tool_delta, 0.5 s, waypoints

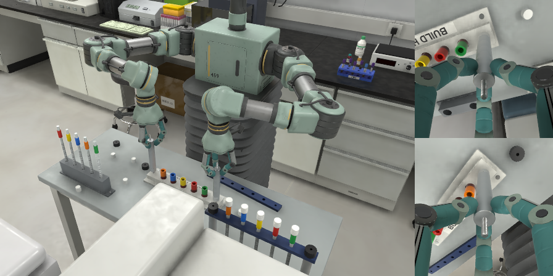R -182 670 941, 0 100 0, 36 0 93, 16, tips 0 -16 146, 14 8 146, -14 8 146. L 37 679 809, 0 100 0, 93 0 -36, 16, tips 0 16 146, 14 -8 146, -14 -8 146. Base. Camera 831, 1 57 82, 100 -1 0

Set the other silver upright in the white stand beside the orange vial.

R501500510500500500485t500510495i485492491m517491490 L501499500500500500485t499488494i484508491m517507491 B500500500
